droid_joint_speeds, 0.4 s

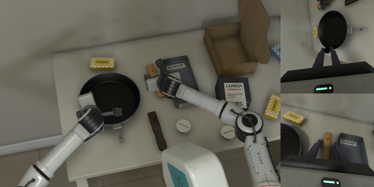R joints 89 15 -97 56 -123 52 55, 775 -128 21, 70 0 -71, 0 -100 0, 57. L joints 100 41 -85 99 -114 74 154, 632 160 160, 66 -9 -74, -75 -8 -66, 25. Torso joints 267. Camera -166 231 1481, 51 -16 -85, -29 -96 1

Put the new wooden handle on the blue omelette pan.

[0.00, -0.01, 0.00, -0.01, 0.00, 0.00, 0.00, 0.87, 0.00, 0.00, 0.00, 0.00, 0.00, 0.00, 0.00, 1.00, 0.000]
